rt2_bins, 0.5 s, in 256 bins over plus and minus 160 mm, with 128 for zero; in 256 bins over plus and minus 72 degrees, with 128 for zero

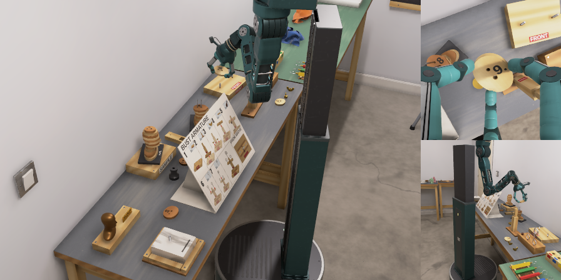R 275 -337 240, 20 -34 -92, -93 -37 -6, 53, tips 0 -35 152, 31 18 152, -30 17 152. Base. Camera 130 1820 1409, 7 -81 -58, -100 -9 0

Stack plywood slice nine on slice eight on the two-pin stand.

0 127 127 128 128 128 128 188 128 128 128 128 128 128 128 128 128 123 128 131
